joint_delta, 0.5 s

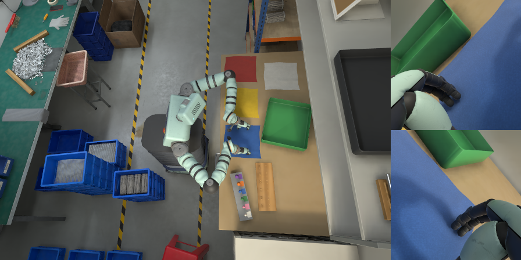R joints 119 77 -96 130 83 -80 112, 534 -169 14, 0 0 -100, 100 0 0, 52, tips 13 7 105, 18 72 106, 4 72 105. L joints 116 46 -85 116 92 -101 131, 536 14 13, 0 0 -100, -100 0 0, 52, tips 13 -7 105, 18 -71 105, 3 -72 105. Torso joints 93. Base. Camera 441 -614 1592, -15 36 -92, 99 7 -13

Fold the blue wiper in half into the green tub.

R494498499498493503500472t502522496i500486498m500493499 L497500499498497502498473t502480497i499514499m501508499 B500500500
